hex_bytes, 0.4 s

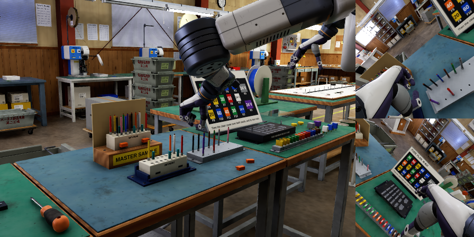R 547 51 1380, 0 100 0, -80 0 59, 96, tips 15 -12 123, 21 106 124, 4 106 125, -13 107 122, -28 104 102. L 60 257 1080, -6 100 6, 66 8 -75, 6, tips 17 -32 107, 18 -62 108, 6 -44 74, -10 -41 66, -22 -39 60. Base. Camera 372, 0 20 98, 100 -2 0

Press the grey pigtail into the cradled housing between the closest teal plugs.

800800800800800800000800800800800800800800800800800800800800800800C8D77986D7F67E360DF08800800800800800800800800800800800800800800800800800800
